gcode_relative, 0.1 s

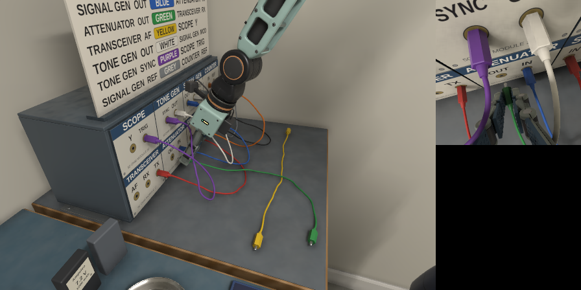R 656 80 67, 48 14 -87, 30 -95 1, 14. Camera 235 477 440, 54 -67 -51, -79 -62 -3

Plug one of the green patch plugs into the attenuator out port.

G91 G1 X1.2 Y1.0 Z0.9 A0.2 B-0.1 C0.3 S0.5
